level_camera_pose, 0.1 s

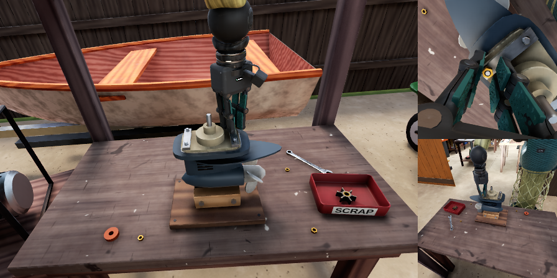R 37 297 506, 0 100 0, -85 0 -53, 19. Base. Camera 553, -4 56 83, 100 7 0
R509574377500600500415500447019 B500500500

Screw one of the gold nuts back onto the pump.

R509574377500600500422500437019
